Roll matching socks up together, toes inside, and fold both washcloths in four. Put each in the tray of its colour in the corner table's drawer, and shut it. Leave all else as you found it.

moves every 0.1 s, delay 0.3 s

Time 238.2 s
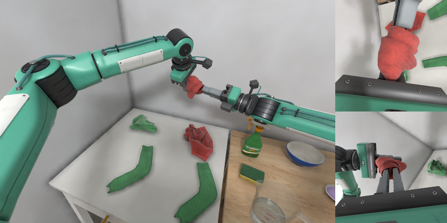C532 R535561390421493561535576555010e635556283 L521567406523588541444547431009e426534342 E512532

R505498482503501496500
R504498482503501495500
R504497482503501495500
R504497483503501495500
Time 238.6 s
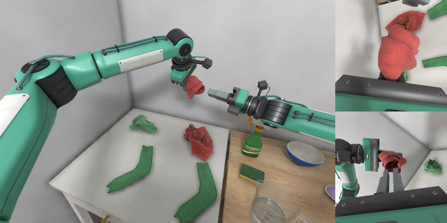C532 R538561383421496561540572556010e639554277 L521567406523588541444547431009e426534342 E512532

R504498485502501496500
R503498487502500497500
R502498490502500497500
R500499493
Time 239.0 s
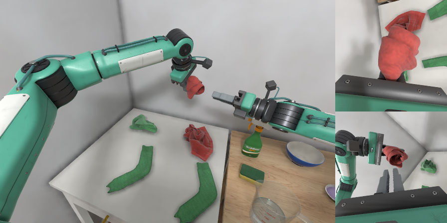C532 R541560376422498563546567559010e643554271 L521567406523588541444547431009e426534342 E512532

R499499496
hold
hold
hold
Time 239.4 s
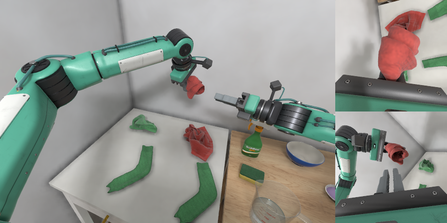C532 R541560373422500563548564560010e645553268 L521567406523588541444547431009e426534342 E512532

hold
hold
R498499500
hold
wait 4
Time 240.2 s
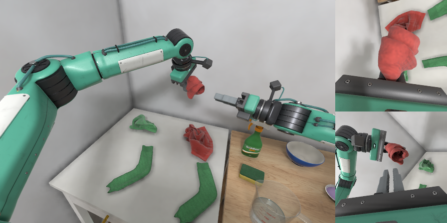C532 R541560373422500563548564560010e645553268 L521567406523588541444547431009e426534342 E512532

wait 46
E500505
E500526
E500553
E500574
E500573
E500551
hold
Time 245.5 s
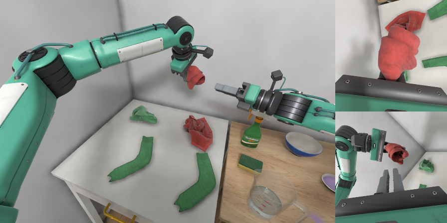C537 R541558374422500563548564560010e645551269 L521565407523588541444547431009e426532343 E512537

hold
hold
hold
hold
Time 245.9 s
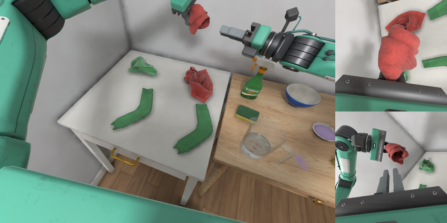C551 R541553377422500563548564560010e645546272 L521560410523588541444547431009e427528346 E512551

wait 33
L497502497
L495505494500499499500
L493510492501498499500
L491513491501497499500
L489517489501496499500
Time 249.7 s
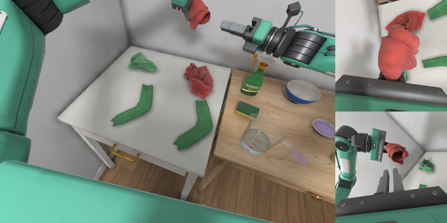C552 R541553377422500563548564560010e645546272 L521560410523588541444547431009e426528347 E512552

L487520486501495498500e485506499
L485524484502494498500
L483526482502493498500
L483528481502493498500
